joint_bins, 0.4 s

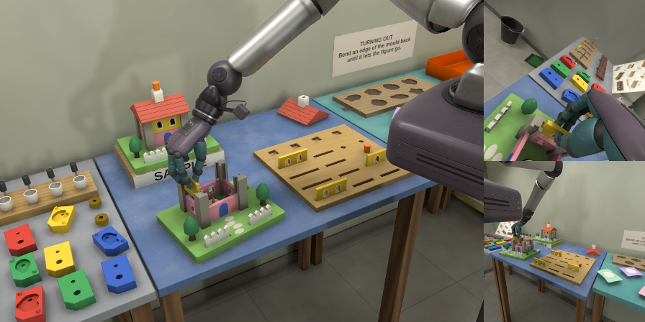R joints 14 79 51 83 -29 23 -58, 533 286 112, -2 4 -100, 12 99 3, 4, tips 15 36 124, 24 55 126, 6 55 125, -10 42 59, -22 41 53. Torso joints 860. Base. Camera -181 748 671, 64 -56 -52, -67 -74 -4

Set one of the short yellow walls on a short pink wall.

127 135 126 124 127 126 125 0 128 128 128 128 128 128 128 128 128 128 128 128 128 128 128 128 128 128 128
